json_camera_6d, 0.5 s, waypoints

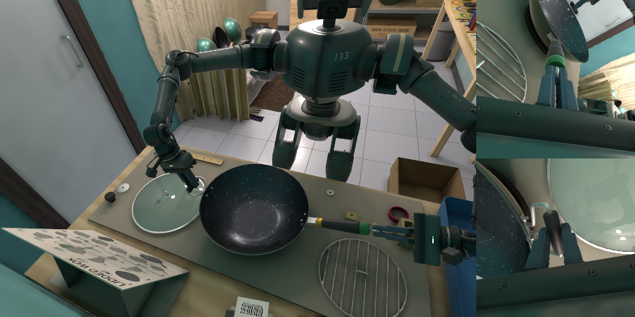R -155 85 859, 40 75 53, -83 4 56, 17. L 353 182 640, -84 -1 54, 8 -99 10, 4. Base. Camera 748, -10 -71 -69
{"right": {"position": [-0.155, 0.085, 0.859], "rotation": [-0.393, 0.665, -0.635, -0.829, 0.042, 0.557], "gripper": 0.017}, "left": {"position": [0.353, 0.182, 0.640], "rotation": [-0.531, -0.130, -0.838, 0.081, -0.991, 0.103], "gripper": 0.004}, "base": [0.000, 0.000, 0.000]}

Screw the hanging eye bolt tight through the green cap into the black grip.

{"right": {"position": [-0.153, 0.088, 0.861], "rotation": [-0.392, 0.668, -0.633, -0.829, 0.043, 0.558], "gripper": 0.013}, "left": {"position": [0.352, 0.184, 0.641], "rotation": [-0.462, -0.494, -0.736, 0.272, -0.870, 0.413], "gripper": 0.005}, "base": [0.000, 0.000, 0.000]}
